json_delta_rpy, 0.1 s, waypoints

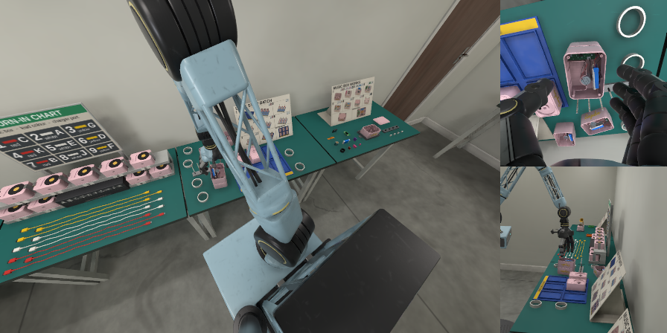R 562 -3 963, 6 -2 -100, 43 90 1, 96, tips 0 -61 176, 30 58 178, 0 58 178, -30 59 178. Camera 1 161 1698, 50 -34 -80, -57 -82 0

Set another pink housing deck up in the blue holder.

{"arm": {"position": {"x": -1.0, "y": 7.8, "z": -9.4}, "rotation": {"roll": -0.2, "pitch": -0.7, "yaw": 4.0}, "grip": 0.64, "thumb": {"thumb_x": 0.0, "thumb_y": -0.5, "thumb_z": -0.1}, "index": {"index_x": 0.0, "index_y": 0.3, "index_z": 0.0}, "middle": {"middle_x": 0.0, "middle_y": 0.4, "middle_z": 0.0}, "ring": {"ring_x": 0.0, "ring_y": 0.2, "ring_z": 0.0}}}
